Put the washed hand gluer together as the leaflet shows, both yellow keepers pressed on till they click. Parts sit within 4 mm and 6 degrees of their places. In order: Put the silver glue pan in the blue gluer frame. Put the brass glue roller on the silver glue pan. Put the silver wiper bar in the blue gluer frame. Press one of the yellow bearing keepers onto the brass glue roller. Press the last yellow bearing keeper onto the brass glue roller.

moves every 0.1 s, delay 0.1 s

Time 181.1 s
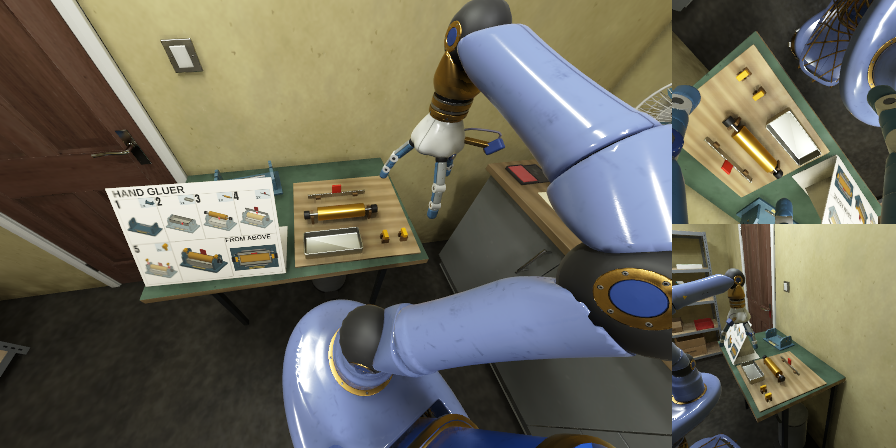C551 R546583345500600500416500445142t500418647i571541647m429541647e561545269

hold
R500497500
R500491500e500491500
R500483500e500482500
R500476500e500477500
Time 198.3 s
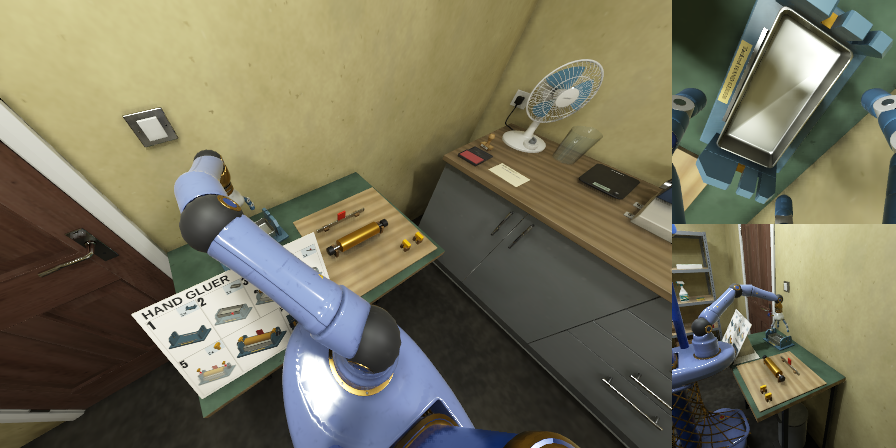C551 R415656380500600502434499575134t500425647i565537647m435538647e450575310

R555494500500502499500t500509500i491494500m509495500
R556500501500502499500t500506500i490494500m509495500
R556502500499503499500t500504500i490494500m509494500
R557502500499503499500t500505500i496498500m509495500e516484501
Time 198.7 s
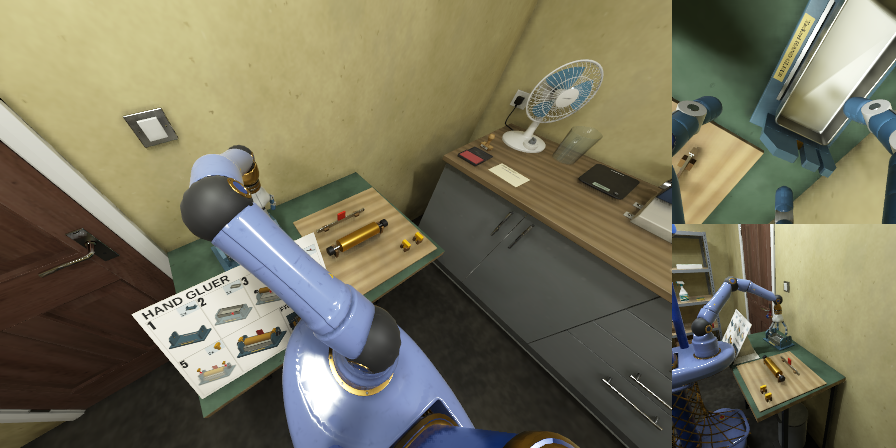C551 R438654381500600501436499577108t500437647i552530647m447531647e458563308

R557502500500503499500t500507500i496498500m503498500e516486502
R556503500500503499500t500508500m503498500e517488504
R556503500499503499500t500499500i495497500m503498500e518489507
R556503500499503499500t500503500i488493499m512493499e518490508
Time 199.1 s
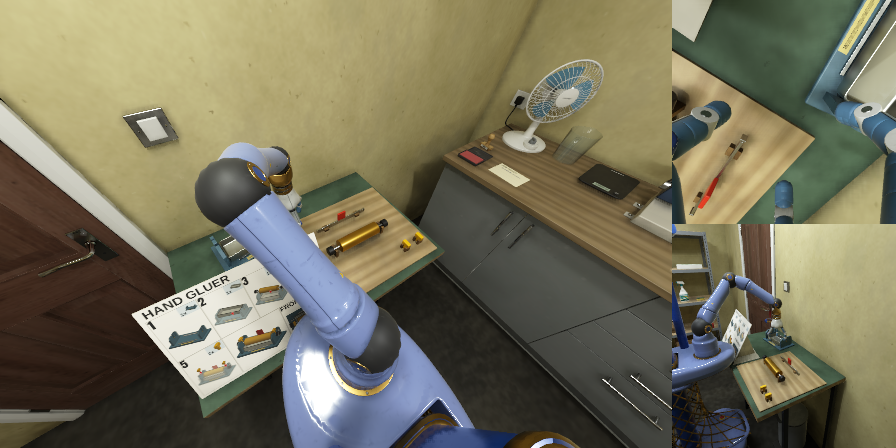C551 R462655381500600501439499580094t500444647i548527647m452527647e465556308

R556502501500503499500t500501500i499500500m501500500e518491509
R555503500500502500500t500505500i498499500m503498500e518493510
R555502500500502500500t500502500i506503500m495503500
R556503500499503499500
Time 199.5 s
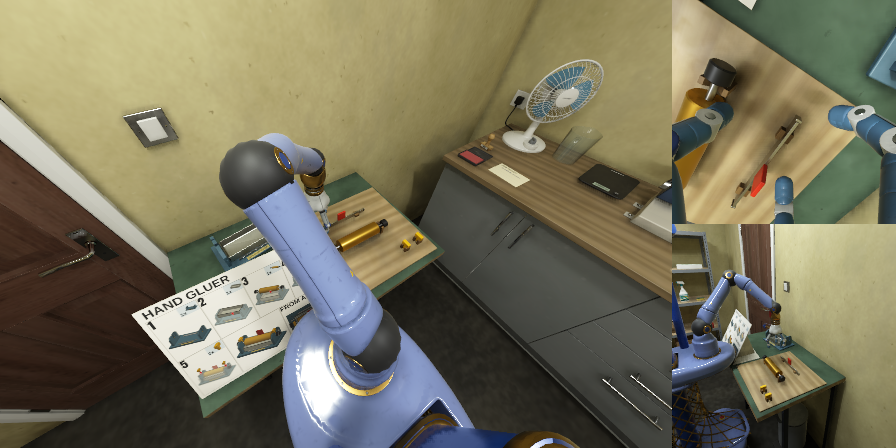C551 R485657381499600500442499582086t500446647i543525647m457525647e473552312

R556503500
R553504500500502499500m498501500
R551506500500502500500
R541508500e513504516
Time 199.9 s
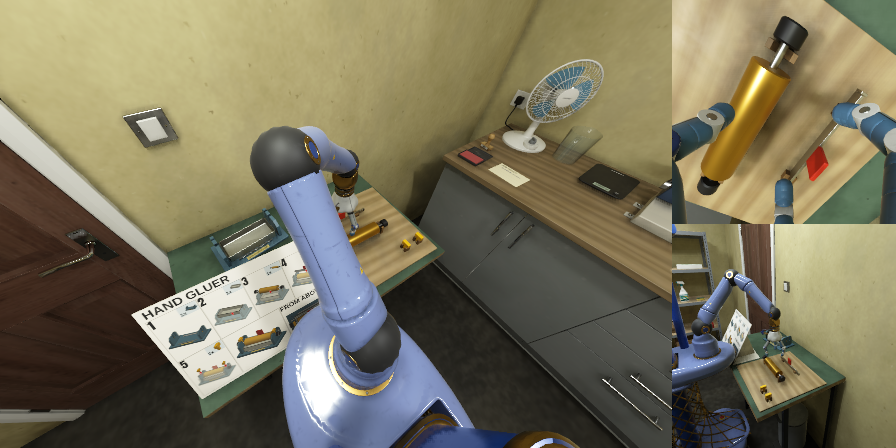C551 R508658382500600500445500583090t500446647i546526646m454526647e482550319

R524510500
R510508500
R504504500
hold
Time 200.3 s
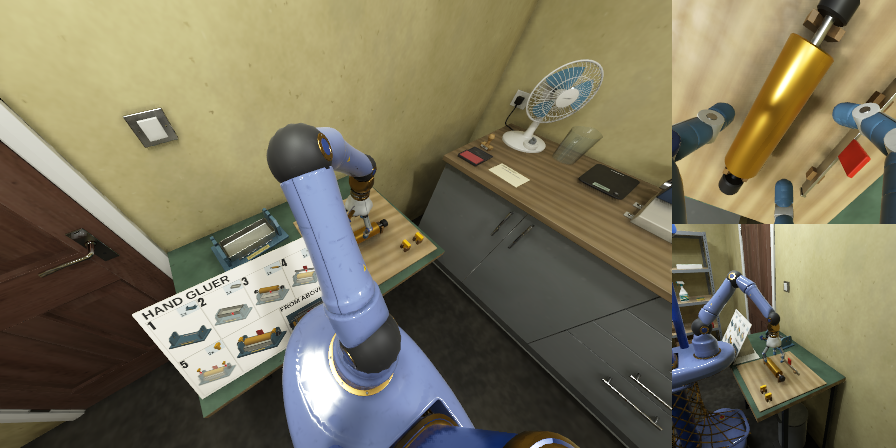C551 R518662382499600500445500584091t500446647i546526646m454527647e487552324

hold
hold
R500507500500501499500
R501515501
R501523501
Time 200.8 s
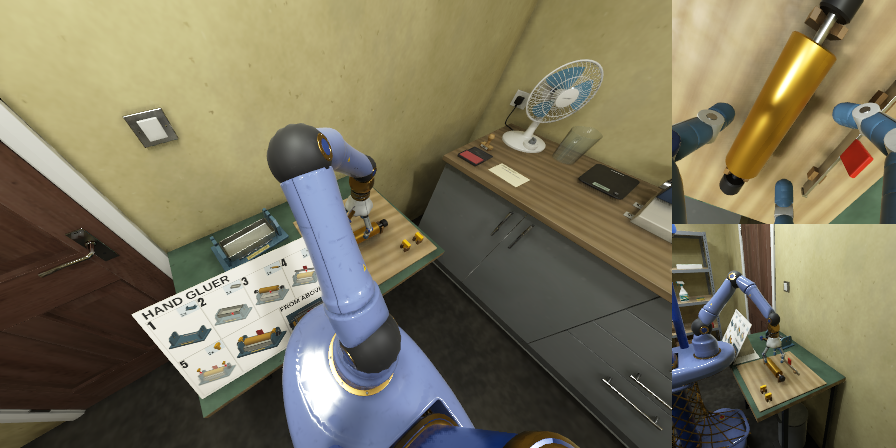C551 R518663382500600500446500584091t500446647i546526646m454527647e486553325

R501527500
R500523499
R500516499
R500508500501500500500
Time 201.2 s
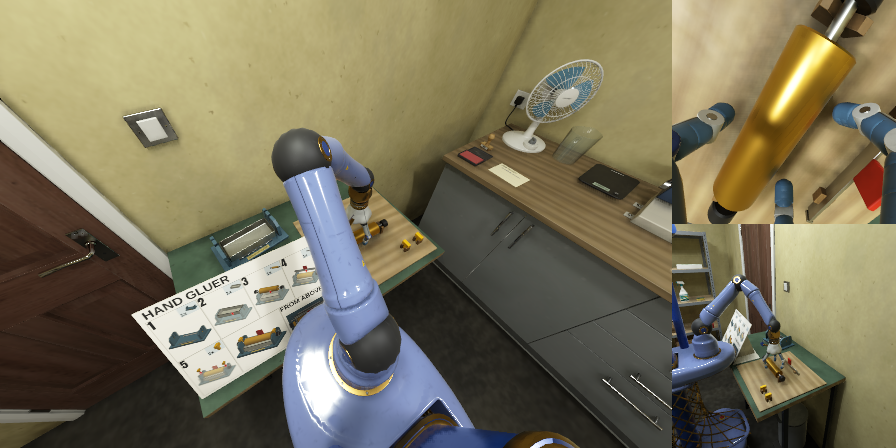C551 R518673382500600499446501584091t500446647i546526646m454527647e486557330

hold
hold
Rt500502500i497499500m502499500
Rt500508500i492496500m507496500
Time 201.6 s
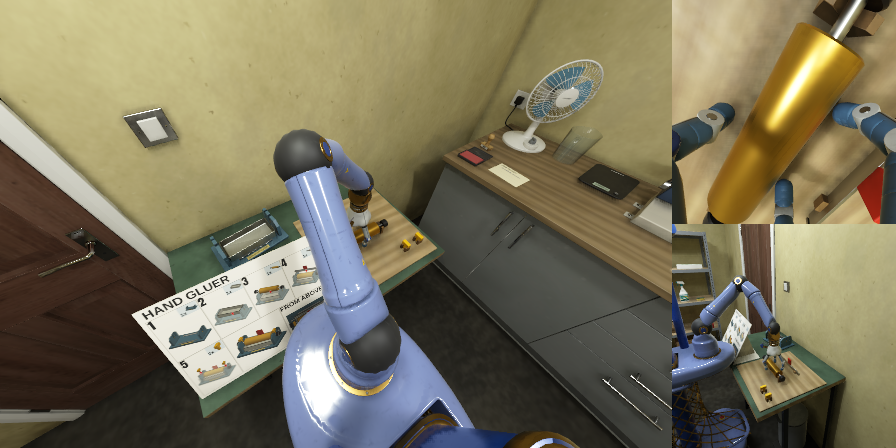C551 R518675382500600500446500584091t500446647i546526646m454527647e486558331

Rt500512500i489494500m510494500
Rt500512500i489494500m510494500
Rt500512500i490494500m510494500
Rt500500499i490494500m511494500
